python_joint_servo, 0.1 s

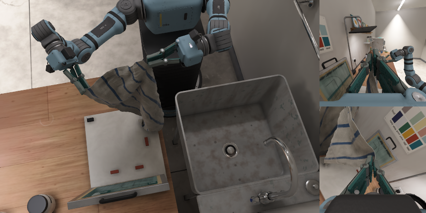R joints 89 51 78 73 -105 -59, 472 -408 403, 85 41 -33, 51 -52 69, 1. L joints 108 -18 37 72 -67 148, 490 -165 533, 19 -98 7, -98 -19 -1, 1. Torso joints 206. Camera 909 -213 1276, -35 5 -94, 18 98 -1
right.servo_j([1.558, 0.895, 1.362, 1.275, -1.835, -1.034])
right.gripper.move(0.001)
left.servo_j([1.890, -0.306, 0.648, 1.252, -1.166, 2.585])
left.gripper.move(0.001)
torso.move(0.206)

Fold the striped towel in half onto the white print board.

right.servo_j([1.717, 0.845, 1.289, 1.115, -1.904, -1.261])
right.gripper.move(0.000)
left.servo_j([1.893, -0.302, 0.657, 1.279, -1.209, 2.594])
left.gripper.move(0.000)
